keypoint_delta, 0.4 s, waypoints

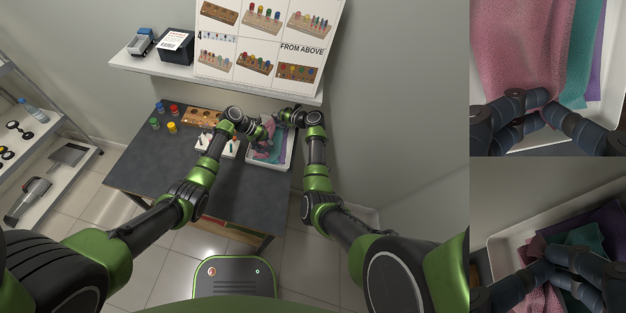R 208 721 663, -21 82 53, 79 46 -41, 0, tips 0 -3 141, 12 6 144, -12 8 145. L 134 721 498, 39 92 -1, 89 -38 -26, 0, tips 0 5 141, 12 -7 145, -12 -8 145. Base. Head 0 57. Camera 787, 0 84 54, 100 0 0

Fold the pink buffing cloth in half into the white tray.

R503512500523513491525509490t500515492i500486493m500484493 L540512485469513511467508512t500484491i500515493m500515493 B500500500
